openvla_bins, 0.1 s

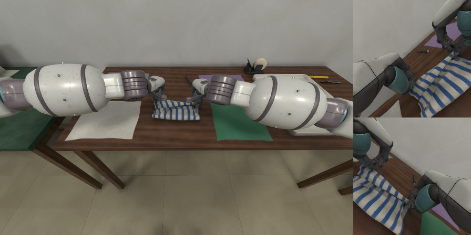R 99 -84 672, -2 46 89, -13 -88 45, 0, tips 22 50 151, 29 69 154, 6 68 152. L -87 -97 681, 0 46 89, -25 86 -44, 0, tips 21 -57 149, 29 -69 153, 6 -68 153. Base. Head 0 49. Camera 1323, 0 -66 -75

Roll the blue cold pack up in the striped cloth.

128 133 125 133 128 128 0 128 129 128 128 128 128 128 128 128 128 134 125 132 128 128 0 128 128 128 128 128 128 128 128 128 128 128 128 128 128
